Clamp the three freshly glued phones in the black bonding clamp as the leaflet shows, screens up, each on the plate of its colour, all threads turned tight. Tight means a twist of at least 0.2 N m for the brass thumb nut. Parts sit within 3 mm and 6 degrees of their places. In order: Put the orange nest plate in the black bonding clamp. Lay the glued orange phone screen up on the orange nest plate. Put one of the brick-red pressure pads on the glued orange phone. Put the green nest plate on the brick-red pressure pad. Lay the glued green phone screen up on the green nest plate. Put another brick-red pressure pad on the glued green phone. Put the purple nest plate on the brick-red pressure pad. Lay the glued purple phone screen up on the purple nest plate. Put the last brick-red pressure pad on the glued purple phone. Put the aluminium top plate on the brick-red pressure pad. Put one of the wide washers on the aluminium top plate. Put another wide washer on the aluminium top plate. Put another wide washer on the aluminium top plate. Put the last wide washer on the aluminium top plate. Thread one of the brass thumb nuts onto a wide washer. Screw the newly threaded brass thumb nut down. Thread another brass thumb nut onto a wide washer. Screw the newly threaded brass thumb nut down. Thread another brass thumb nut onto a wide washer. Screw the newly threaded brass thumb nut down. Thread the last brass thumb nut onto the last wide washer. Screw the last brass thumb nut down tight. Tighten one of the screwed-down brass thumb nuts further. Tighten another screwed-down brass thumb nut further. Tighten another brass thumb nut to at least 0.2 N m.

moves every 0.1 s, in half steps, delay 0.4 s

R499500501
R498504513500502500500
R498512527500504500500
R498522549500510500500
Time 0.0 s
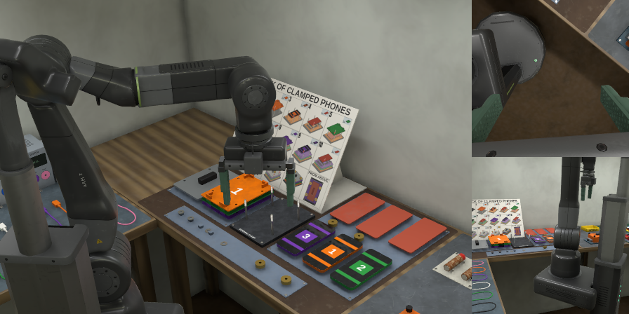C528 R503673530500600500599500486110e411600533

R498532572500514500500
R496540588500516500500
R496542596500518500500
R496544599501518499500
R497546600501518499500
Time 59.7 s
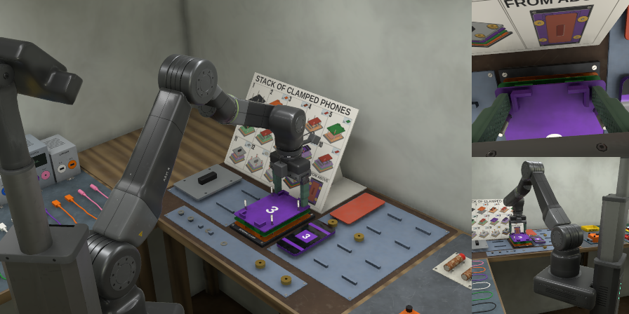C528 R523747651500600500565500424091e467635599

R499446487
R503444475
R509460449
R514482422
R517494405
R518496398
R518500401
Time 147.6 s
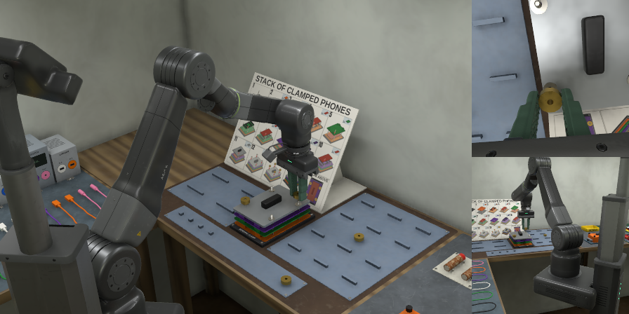C528 R527738637500600500438500579024e467627590

R497508497
R499508499
R497510500
R497508500
R497504497
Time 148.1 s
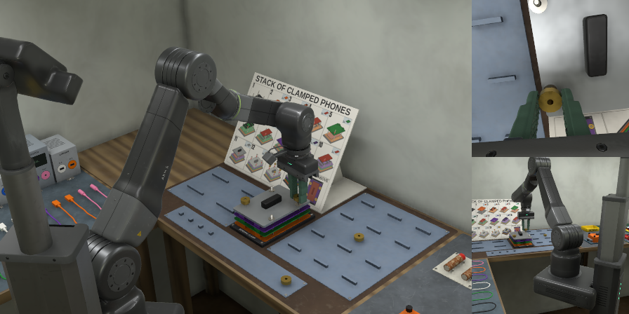C528 R527740637500600500438500579024e467628590

hold
hold
R499500499500550500500
R499500499501600501500
R499500499501620501500
R497500500500620500500
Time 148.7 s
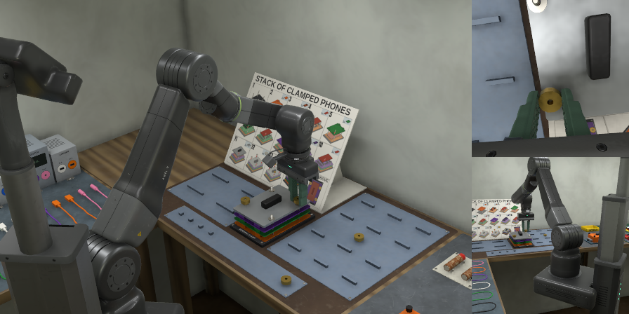C528 R527742637500600500438500579024e468629591

R497500500500622500500
R497500500500622500500
R497500500500622500500
R497500500500622500500
R497500500500622500500
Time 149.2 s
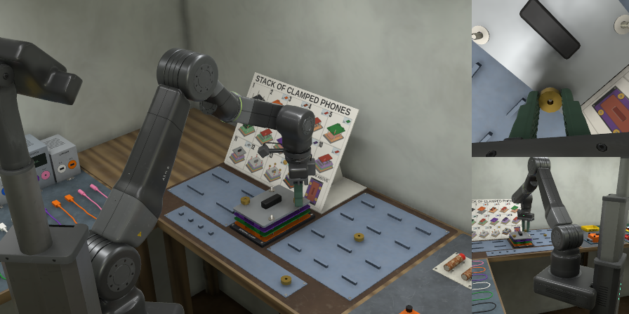C528 R527742637500600500513500599024e468629591

R497500500500622500500
R499500499500622500500
R499500499500622500500
R499500499500622500500
R497500500500622500500
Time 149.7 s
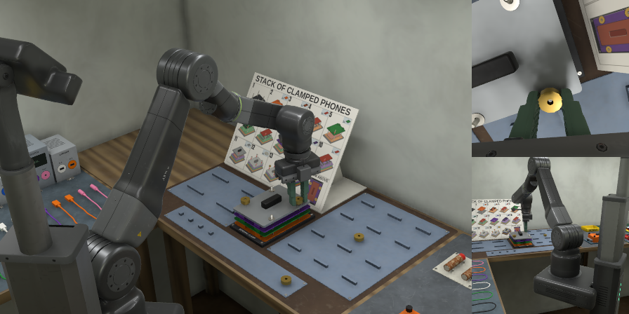C528 R527742637500600500595500531023e468629591

R497498500500622500500
R499498499500622500500
R499498499500622500500
R499498499500622500500
R499498499500620500500
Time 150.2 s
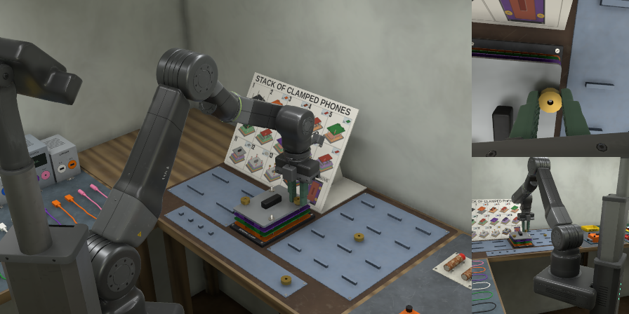C528 R527742637500600500570500428023e468629591

R499498499500620500500
R499498499500622500500
R499498499500622500500
R499498499500620500500
R499498499500620500500
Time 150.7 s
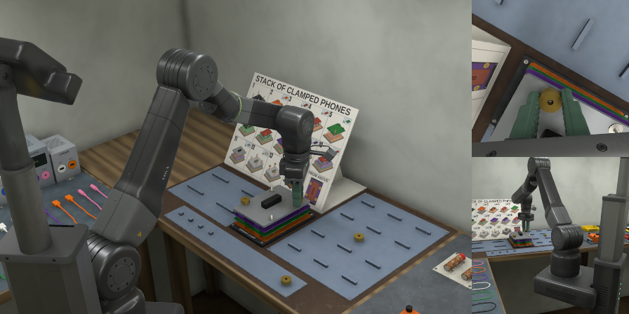C528 R527742637500600500465500406023e468629591

R499498499500622500500
R499498499500614500510
R497498497500572500500
hold
R497498497500504500500
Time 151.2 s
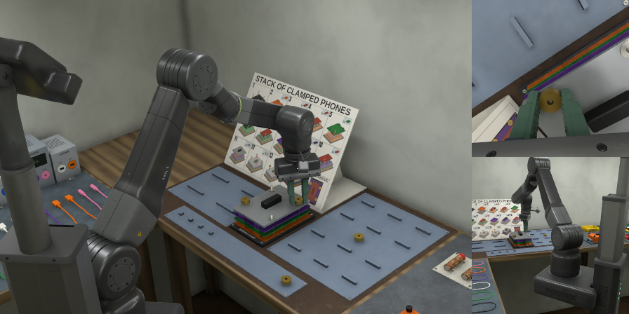C528 R527742637500600500400500502023e468629591

hold
hold
R499498499500450500500
R499498499500400500500
R497498500500380500500
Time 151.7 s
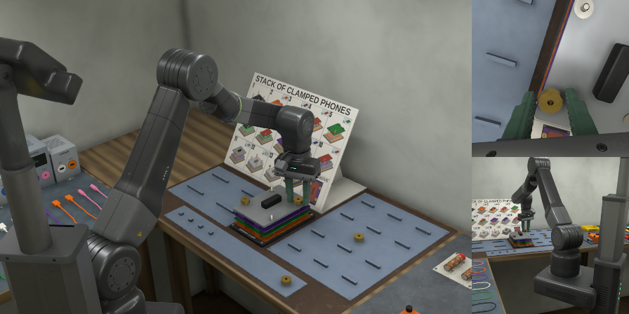C528 R527742637500600500410500544033e468629591

R497498500500380500500
R499498499500378500500
R499498499500378500500
R497498497500380500500
R497498497500380500500
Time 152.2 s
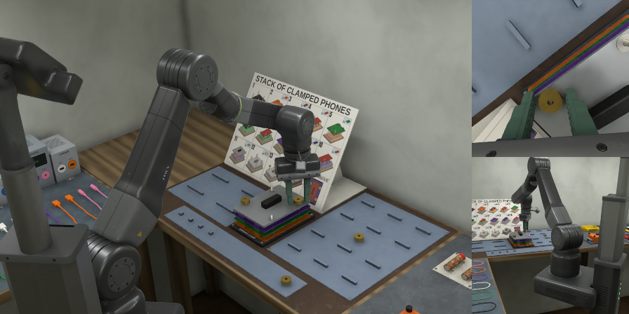C528 R527742637500600500403500476033e468629591

R499498499500378500500
R499498499500378500500
R499498499500380500500
R497498497500380500500
R499498499500378500500
